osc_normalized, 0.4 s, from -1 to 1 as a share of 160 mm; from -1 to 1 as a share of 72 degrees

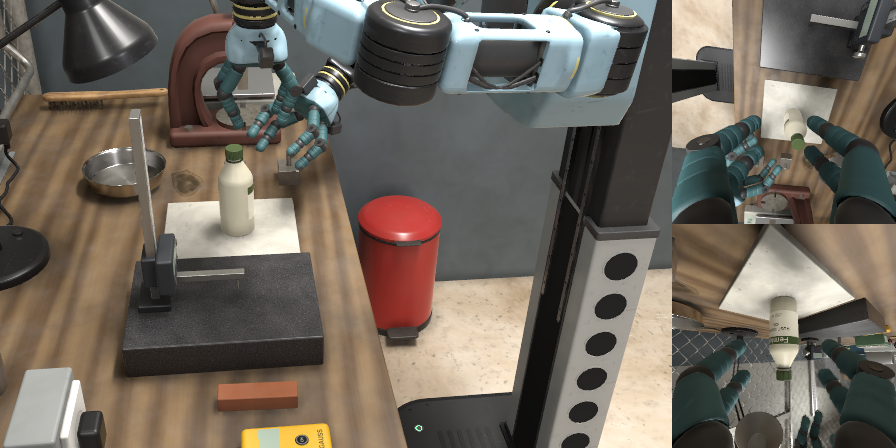R 446 -73 132, 66 56 -51, -64 76 0, 78, tips 19 -47 131, 19 47 131, -19 47 131, -19 -47 131. L 480 52 251, 1 -1 -100, 99 12 1, 47, tips 19 31 131, 19 -31 131, -19 -31 131, -19 31 131. Camera 505 1110 724, -11 -84 -53, -99 12 2

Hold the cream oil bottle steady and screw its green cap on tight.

[-0.001, -0.002, 0.005, 0.000, 0.000, 0.000, -0.40, 0.000, 0.000, 0.000, 0.000, 0.000, 0.000, 0.000, 0.000, 0.000, 0.000, 0.000, 0.000, 0.000, 0.002, 0.003, 0.000, 0.000, 0.000, 0.16, 0.000, 0.000, 0.000, 0.000, 0.000, 0.000, 0.000, 0.000, 0.000, 0.000, 0.000, 0.000]
